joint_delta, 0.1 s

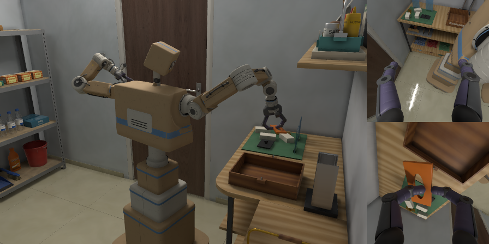R joints 11 127 -11 110 -62 24 -15, 317 -556 1021, 26 -8 -96, -61 76 -23, 10, tips 0 -13 131, 0 13 130. L joints 89 123 -33 126 -77 75 166, 166 366 1157, 36 -72 -60, -86 -50 7, 126, tips 0 75 146, 0 -74 147. Torso joints 440. Base. Camera -1067 -1110 1554, 72 61 -33, 64 -76 -1

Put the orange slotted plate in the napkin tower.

R499502498495498503497490t500503498i500496498 B500500500
